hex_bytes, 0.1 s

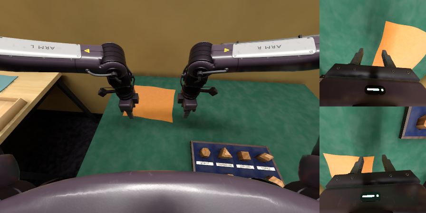R 122 466 305, 0 100 0, 1 0 -100, 55. L -135 467 303, 0 100 -1, -1 1 100, 55. Base. Head 0 54. Camera 1389, 0 82 58, 100 0 0

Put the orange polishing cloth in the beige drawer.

7F37E280A7FE80280E80C80D82B80A8027FF80E7FE800800800800800
